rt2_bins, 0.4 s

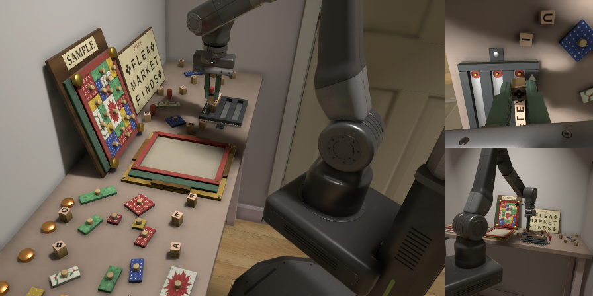R 475 45 89, 0 1 -100, 76 64 0, 16. Camera -216 677 575, 57 -58 -58, -67 -74 7

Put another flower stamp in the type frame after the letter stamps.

0 137 118 115 127 129 119 254
